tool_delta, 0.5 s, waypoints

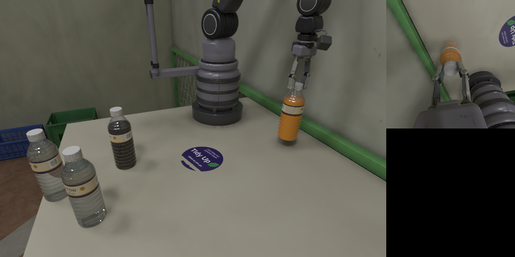R 288 193 622, 0 100 -1, -96 0 -29, 29. Camera 1142, -1 47 88, 100 2 0

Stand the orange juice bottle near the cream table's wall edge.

R495484527500499500471
